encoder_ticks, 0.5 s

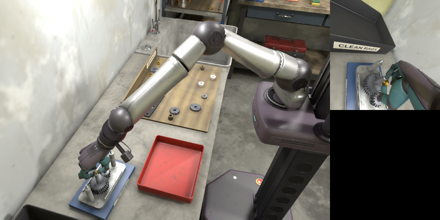R joints -17 64 26 62 -43 23 15, 668 376 949, 5 -7 -100, 77 64 0, 6, tips 18 32 106, 18 61 109, 6 44 67, -10 40 59, -21 39 54. Torso joints 771. Base. Camera 357 810 1697, 13 -72 -68, -98 -20 1
1849,2780,2341,2752,1554,2310,2221,6,18,32,106,18,61,109,6,44,67,-10,40,59,-21,39,54,771,0,0,2048

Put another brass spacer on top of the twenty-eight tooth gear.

1863,2737,2371,2752,1577,2361,2193,0,18,34,105,19,55,106,6,45,63,-11,41,56,-21,41,51,771,0,0,2048
